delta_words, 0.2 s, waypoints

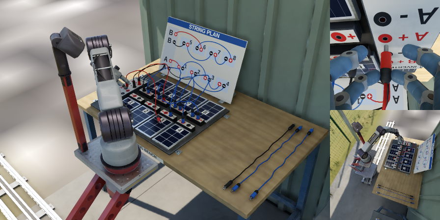R -320 1164 1930, 44 82 37, -65 2 76, 43, tips 18 -29 147, 18 30 147, -18 15 145, -18 -13 145. Camera 1267, -3 58 81, 100 6 0

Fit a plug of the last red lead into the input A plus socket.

R near 1 tipaway 0 close 1t500500500i500500500m500481491r500519491
